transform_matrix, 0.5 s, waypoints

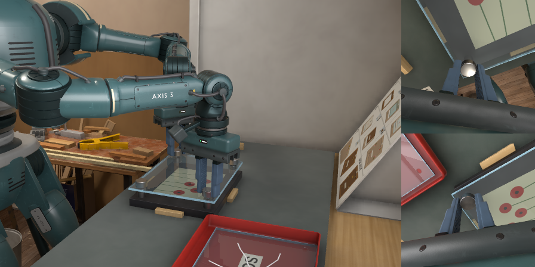R 579 -89 72, -1 1 -100, -95 30 1, 24. L 430 122 71, -1 1 -100, -62 -78 0, 24. Base. Camera 810 -882 431, -29 91 -28, 95 31 2
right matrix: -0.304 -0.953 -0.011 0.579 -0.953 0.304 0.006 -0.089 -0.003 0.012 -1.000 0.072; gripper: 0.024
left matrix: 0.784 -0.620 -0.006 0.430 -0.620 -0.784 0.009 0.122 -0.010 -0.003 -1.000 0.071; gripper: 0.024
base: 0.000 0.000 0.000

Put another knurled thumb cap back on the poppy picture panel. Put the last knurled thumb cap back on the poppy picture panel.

right matrix: -0.308 -0.951 -0.010 0.580 -0.951 0.308 0.007 -0.090 -0.004 0.012 -1.000 0.071; gripper: 0.036
left matrix: 0.783 -0.622 -0.007 0.430 -0.622 -0.783 0.009 0.122 -0.011 -0.003 -1.000 0.069; gripper: 0.036
